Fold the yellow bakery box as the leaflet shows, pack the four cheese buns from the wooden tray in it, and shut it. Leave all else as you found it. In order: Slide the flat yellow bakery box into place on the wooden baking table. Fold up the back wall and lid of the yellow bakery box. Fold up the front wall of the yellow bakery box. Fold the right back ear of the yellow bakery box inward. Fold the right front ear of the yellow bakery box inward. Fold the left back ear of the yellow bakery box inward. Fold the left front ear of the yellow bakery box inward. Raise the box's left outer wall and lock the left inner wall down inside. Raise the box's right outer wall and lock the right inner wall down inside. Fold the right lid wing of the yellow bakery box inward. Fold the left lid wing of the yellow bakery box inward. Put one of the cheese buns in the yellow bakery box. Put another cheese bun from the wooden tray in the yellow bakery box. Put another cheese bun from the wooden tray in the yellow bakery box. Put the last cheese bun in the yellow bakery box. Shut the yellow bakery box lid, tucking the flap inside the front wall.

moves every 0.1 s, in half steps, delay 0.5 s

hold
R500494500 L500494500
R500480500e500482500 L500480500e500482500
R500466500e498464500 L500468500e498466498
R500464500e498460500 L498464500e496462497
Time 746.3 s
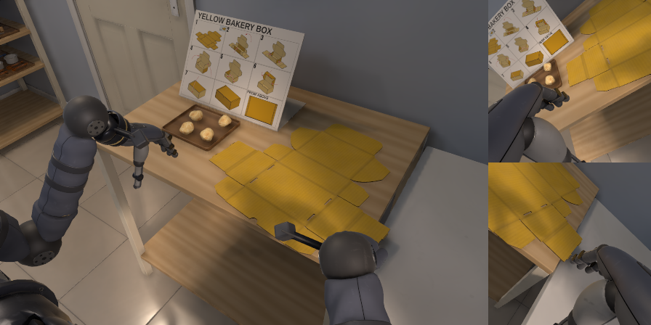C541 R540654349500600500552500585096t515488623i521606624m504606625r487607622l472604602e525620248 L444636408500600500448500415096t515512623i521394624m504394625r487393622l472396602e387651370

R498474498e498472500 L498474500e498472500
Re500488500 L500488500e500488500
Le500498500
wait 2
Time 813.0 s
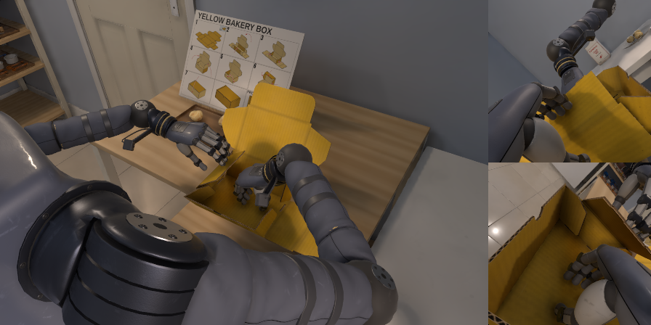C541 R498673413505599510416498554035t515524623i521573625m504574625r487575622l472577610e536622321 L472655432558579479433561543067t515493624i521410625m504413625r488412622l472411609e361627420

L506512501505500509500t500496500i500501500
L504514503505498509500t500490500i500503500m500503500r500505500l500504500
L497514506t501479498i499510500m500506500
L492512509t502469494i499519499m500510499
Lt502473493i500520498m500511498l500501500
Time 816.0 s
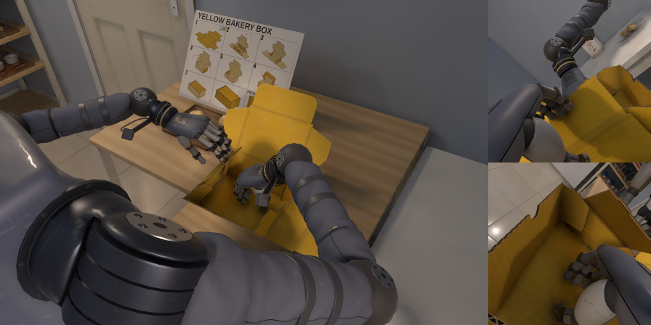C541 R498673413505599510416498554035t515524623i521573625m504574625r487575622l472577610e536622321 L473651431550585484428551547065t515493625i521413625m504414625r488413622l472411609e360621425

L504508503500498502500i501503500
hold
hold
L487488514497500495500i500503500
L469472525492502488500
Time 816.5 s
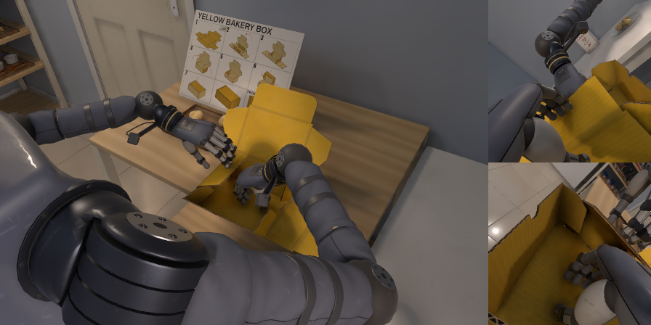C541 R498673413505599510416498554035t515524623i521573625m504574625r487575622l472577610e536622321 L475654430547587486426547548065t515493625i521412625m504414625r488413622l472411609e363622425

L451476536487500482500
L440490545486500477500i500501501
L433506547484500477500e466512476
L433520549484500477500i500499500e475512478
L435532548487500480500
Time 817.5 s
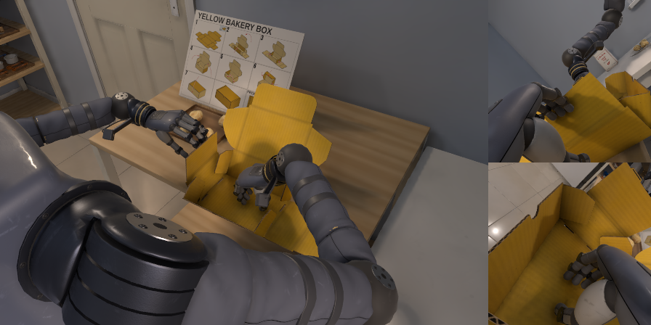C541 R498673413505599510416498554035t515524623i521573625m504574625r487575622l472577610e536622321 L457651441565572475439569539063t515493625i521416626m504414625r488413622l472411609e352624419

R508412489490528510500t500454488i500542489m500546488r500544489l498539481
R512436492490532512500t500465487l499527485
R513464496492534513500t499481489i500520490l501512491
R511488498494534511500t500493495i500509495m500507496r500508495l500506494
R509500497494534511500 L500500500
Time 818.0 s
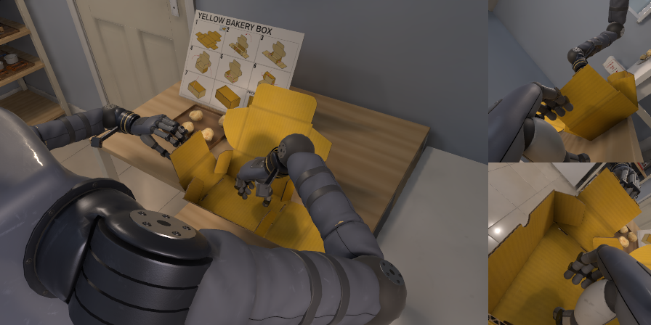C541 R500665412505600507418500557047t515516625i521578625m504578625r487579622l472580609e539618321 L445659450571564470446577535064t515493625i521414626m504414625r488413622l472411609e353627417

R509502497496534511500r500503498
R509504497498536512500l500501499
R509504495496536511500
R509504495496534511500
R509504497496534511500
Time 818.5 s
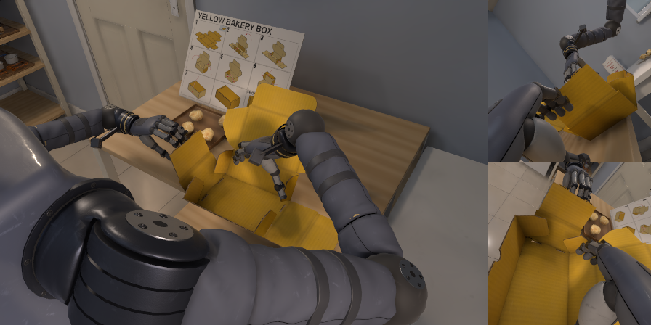C541 R502650410495600499436498577096t514469612i521622613m504623614r487622612l471617592e543614317 L445659450571564471446576535064t515493625i521414626m504414625r488413622l472411609e353627416

R509504497498534512500
R509504497498534512500
R509504495496534511500
R509504495496534511500
R509504495496534511500e498506486
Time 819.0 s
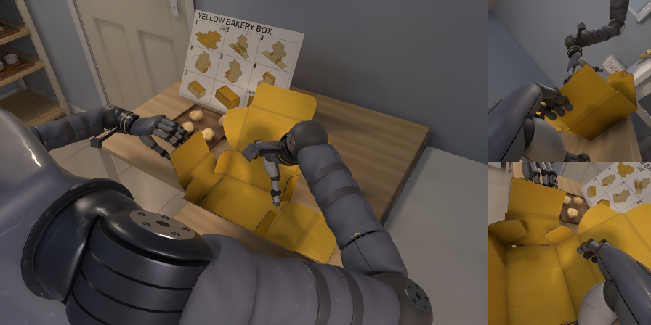C541 R504650409483598499469496595096t515468611i521625611m504625612r487626609l470621588e543617311 L445659450571564471446576535064t515493625i521414626m504414625r488413622l472411609e353627416

R509504495496536511500
R507504495496536511500
R507504495496534511500
R507502497496534511500
R507504497496534510500
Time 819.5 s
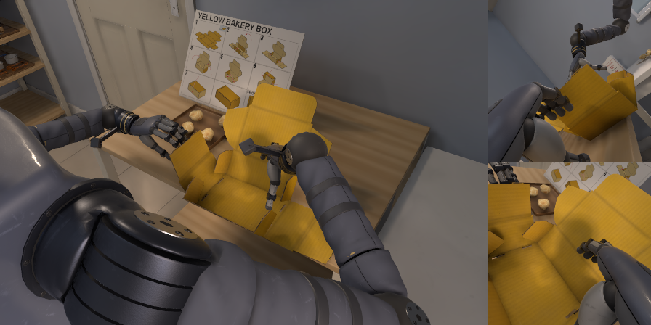C541 R506651408472596504503497600096t515468611i521625611m504625612r487626609l470621588e541620306 L445659450571564471446576535064t515493625i521414626m504414625r488413622l472411609e353627416

R509504497498534510500
R507504495498534512500
R507502495496530510500
R505502497497522508500
R502502498499512504500
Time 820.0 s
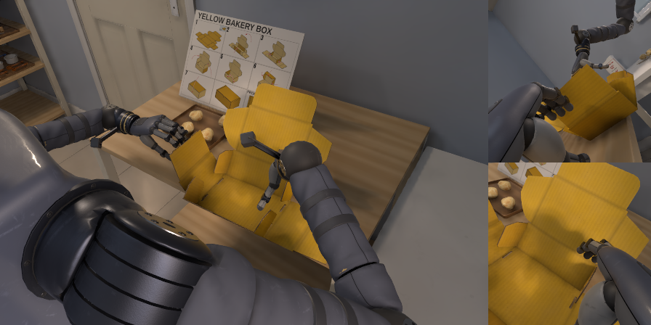C541 R508652407464592511536503593096t515468611i521625611m504625612r487626609l470621588e539623303 L445659450571564471446576535064t515493625i521414626m504414625r488413622l472411609e352627416

hold
R500500500
hold
hold
hold
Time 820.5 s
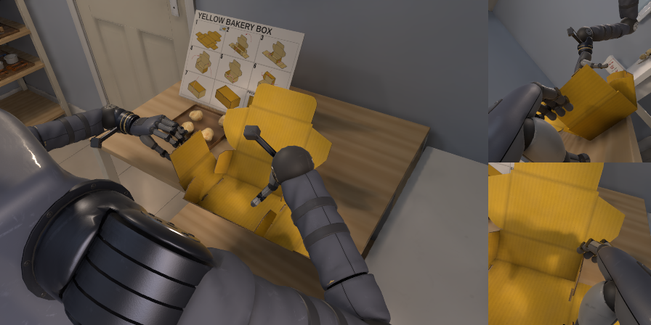C541 R510652407460589520561510579096t515468611i521625611m504625612r487626609l470621588e536627301 L445659450571564471446576535064t515493625i521414626m504414625r488413622l472411609e352627416

L498498500
L496498497
hold
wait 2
R498518502
R498536502498498502500
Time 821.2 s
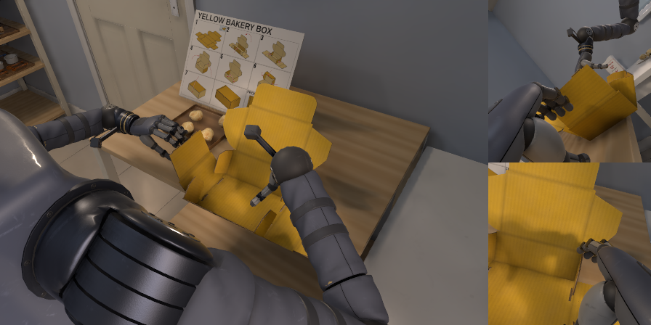C541 R510653407460589521562510578096t515468611i521625611m504625612r487626609l470621588e536627301 L445659450571564471446576535064t515493625i521414626m504414625r488413622l472411609e352627416

R498536502
R498528498498498502500
R492520488
R486514477
R481508470498502502500i497498501
R479506468m503497502
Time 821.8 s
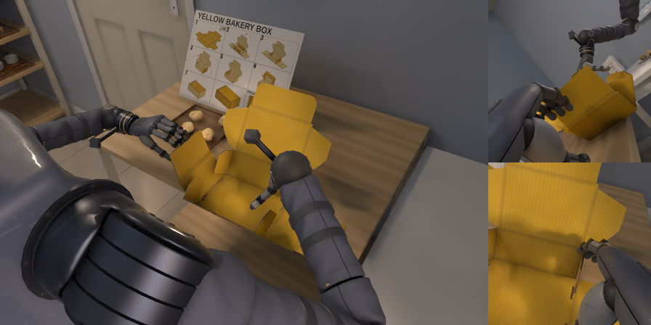C541 R510655407459589521562510578096t515468611i521625611m504625612r487626609l470621588e535628301 L444659449571564471446576535064t515493625i521414626m504414625r488413622l472411609e352627416

R479504470495500503500i496498501
R482506473493500503500m503496503
R491504484495500503500m504495503
R495502493i497501500
Rm504494502
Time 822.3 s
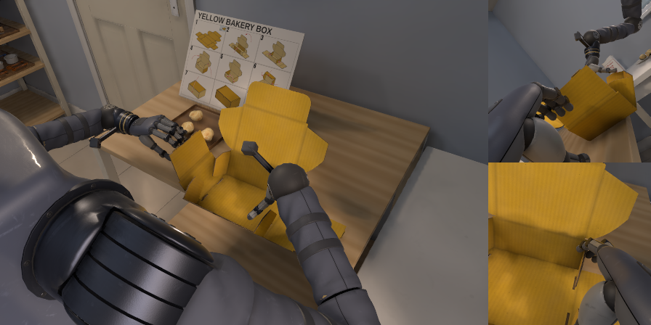C541 R507661403459589520562511578096t515468611i523626611m502628611r487626609l470621588e534630297 L444659449571564471446576535064t515493625i521414626m504414625r488413622l472411609e352627416

Ri497502499
Rt500499498i497504497m504495501r500502498l500502498
R498504500502500498500i496505496
R498506500507500497500t500499498i496505495
R496508497507498497500m505495501
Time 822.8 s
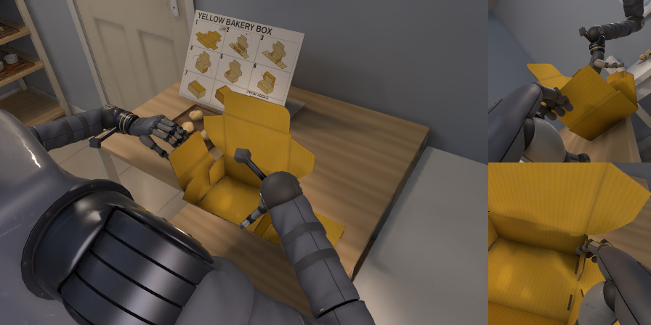C541 R504661398458589518562514577096t515468611i522623613m503628612r487626609l470621588e533630293 L444659449571564471446576535064t515493625i521414626m504414625r488413622l472411609e352627416

R496506497507498497500i496504496
R496506497509500495500
R498506500509500495500
R498508500507498497500
R498506498507498497500i495503497e500496490
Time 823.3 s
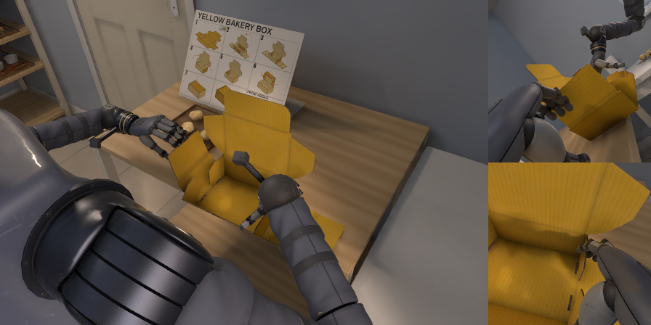C541 R504662397459589519562512577096t515467609i522625611m503628611r487628607l470623586e533630292 L444659449571564471446576535064t515493625i521414626m504414625r488413622l472411609e352627416

Rm506495503
R502504500t500503502i498501499m502499501r500495504l501497504
R504502503t500506504i499499501m501499501
R507498505
R509496508
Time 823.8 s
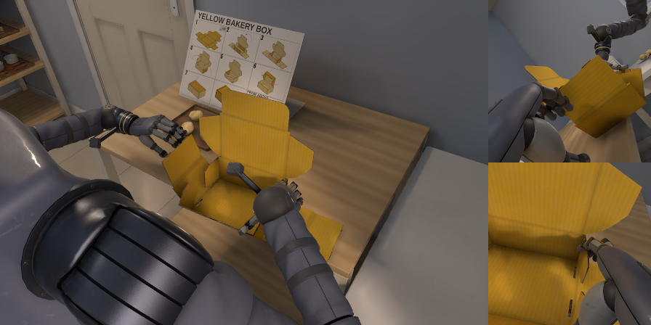C541 R503664397463589526562502579096t515466608i522627609m503627610r487628607l470623586e531631289 L444659449571564471446576535064t515493625i521414626m504414625r488413622l472411609e352627416

R511496508
R509496508i499499501l500499501
R509494508t499503502
R507494505
R507494505t499502502r500499501
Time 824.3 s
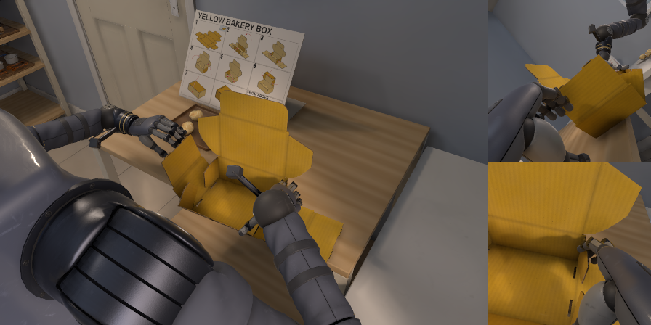C541 R503664397464589527561501579096t516467609i522626610m503628610r487623611l471620590e531631288 L444659449571564471446576535064t515493625i521414626m504414625r488413622l472411609e352627416

R507494505m501499501
R507494505t500502502i498499500m501498501
Rr500499501l501499501
Rt500503502i499499501m501498501
R500500500t500504502i499499501r500499501
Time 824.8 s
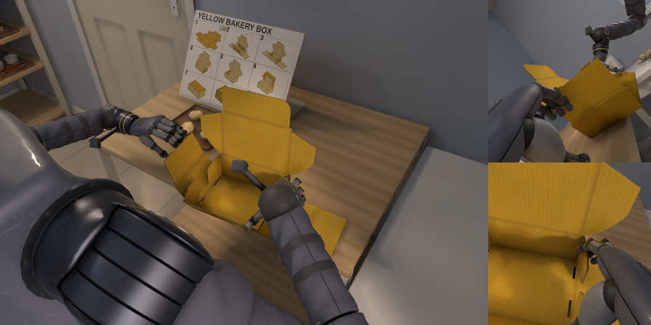C541 R506662399464589527561501579096t516471612i523624611m503627611r487623611l471619591e532630290 L444659449571564471446576535064t515493625i521414626m504414625r488413622l472411609e352627416

Rt500505503i499498502m501497502l500499501
Rt499506503i499497502r500499501
Rt499506504i499497502m501497502l500499501
Rt499507504i499497502m501497502r500498501l500498501
Rt499507503i499497501m501497502r500498501l500498502
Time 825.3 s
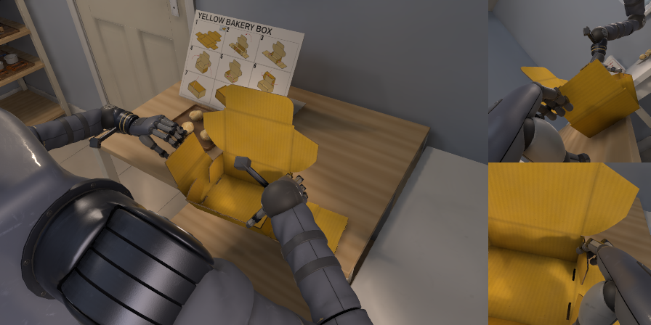C541 R507661400464589527561501579096t516472614i522623612m503626611r487622612l472618591e533629290 L444659449571564471446576535064t515493625i521414626m504414625r488413622l472411609e352627416

Rt499508503i499497501m501497502r500498501
Ri499498501r500498501l500499501
Rt499507503m501497501
Rt499508503i499499501m501497501r500499501l500499501
Rt499509504i499497502m501496502r500499501l500499501
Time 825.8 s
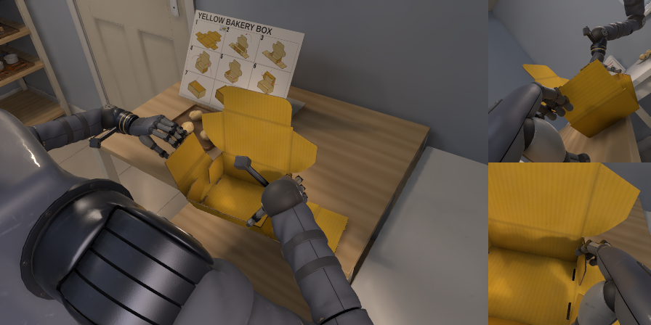C541 R507661400463589527561501579096t516475616i522620615m503623614r488620614l472616593e533629290 L444659449571564471446576535064t515493625i521414626m504414625r488413622l472411609e352627416

Rt499517506i499493503m501494503r500498501
Rt499518506i499493503m501494503r500498501l500498501
Rt498519506i499494502m501494502r500498501l500498501
Rt498517505i499496502m501495502l500499501
Rt499509502r500498501l500499501
